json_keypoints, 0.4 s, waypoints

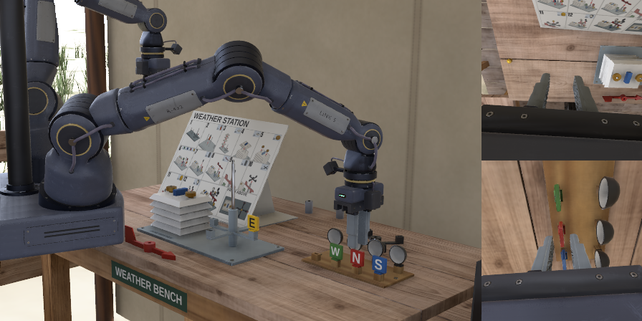R 587 -422 79, 0 0 -100, 97 26 0, 24. L 402 299 315, 0 0 -100, 21 -98 0, 34. Base. Camera -310 -1598 533, 45 87 -19, 89 -46 0
{"right": {"points": [587.0, -421.7, 199.2, 565.8, -427.6, 79.2, 608.0, -416.2, 79.2]}, "left": {"points": [402.1, 298.9, 435.2, 407.9, 272.6, 315.2, 396.7, 325.1, 315.2]}, "base": [0.0, 0.0, 0.000]}

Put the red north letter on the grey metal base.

{"right": {"points": [587.4, -421.8, 166.7, 565.8, -427.4, 46.8, 608.0, -415.8, 46.6]}, "left": {"points": [402.4, 298.6, 435.2, 408.2, 272.4, 315.2, 397.0, 324.9, 315.2]}, "base": [-0.1, 0.1, 0.000]}
